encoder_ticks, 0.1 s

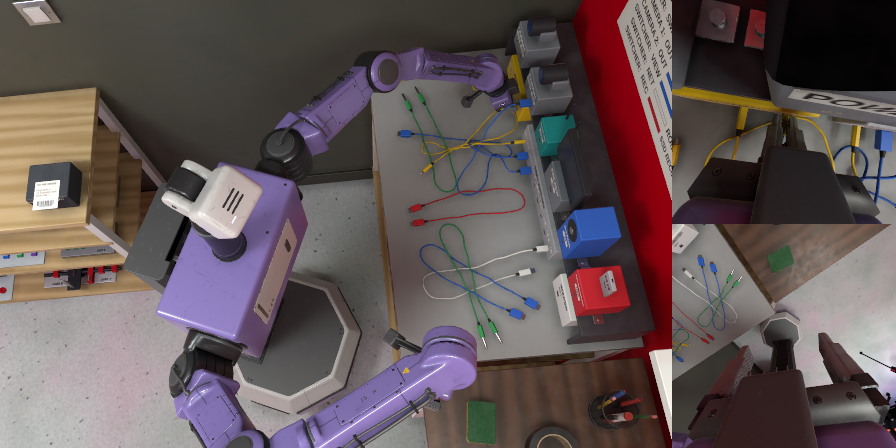R joints 139 26 66 82 90 121 -172, 486 -117 437, 0 0 -100, 0 -100 0, 94. L joints 99 68 34 49 -32 -35 -9, 524 724 38, 46 19 -87, 38 -93 0, 10. Torso joints 816. Base. Camera 423 -268 1528, -17 32 -93, 95 31 -7
3628,2344,2804,2976,3077,3427,88,94,3170,2823,2432,2600,1686,1654,1941,10,816,0,0,2048

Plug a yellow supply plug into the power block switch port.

3619,2328,2801,2955,3076,3429,80,94,3066,2770,2502,2491,1775,1637,1888,0,816,0,0,2048
